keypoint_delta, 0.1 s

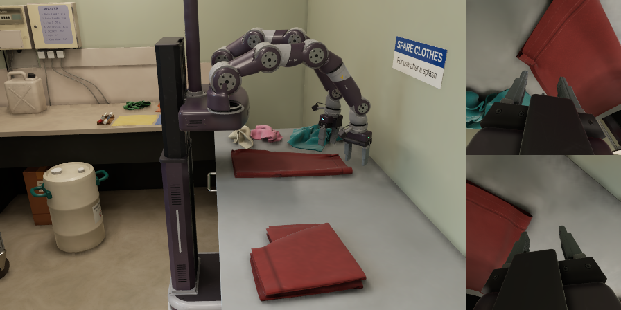R 472 646 1493, 5 100 5, 69 0 -72, 62. L 400 645 1690, -10 99 -2, -83 -9 -55, 62. Base. Camera 1534, -1 38 92, 100 2 0

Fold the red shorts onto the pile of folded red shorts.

R500503510485499491501501508 L507505500495499506503501493
